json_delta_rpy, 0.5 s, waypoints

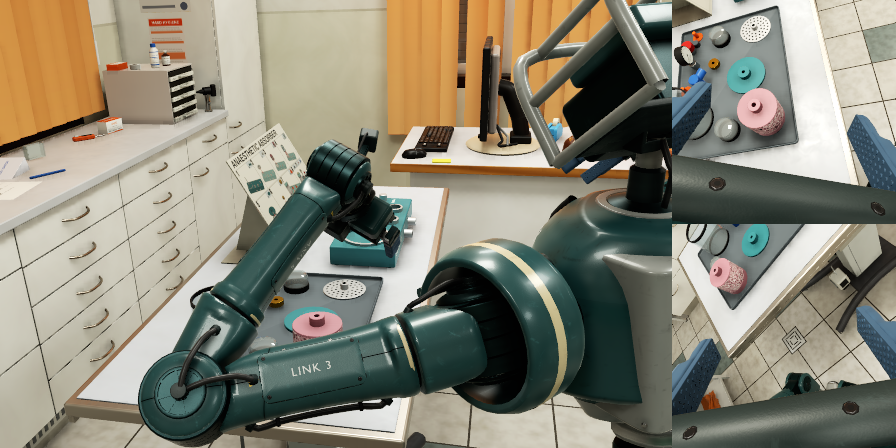R 301 -250 333, 56 48 -68, 28 -88 -39, 110. L 361 173 312, 58 -51 -64, -81 -43 -39, 110. Base. Camera -375 678 659, 79 -50 -35, -55 -83 -4

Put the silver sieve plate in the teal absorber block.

{"right": {"position": {"x": 0.2, "y": -0.4, "z": -0.2}}, "left": {"position": {"x": 0.3, "y": -0.3, "z": -0.1}, "rotation": {"roll": 0.1, "pitch": 0.0, "yaw": 0.0}}, "base": {"forward": 44.6, "left": -70.9, "turn_left": 3.8}}
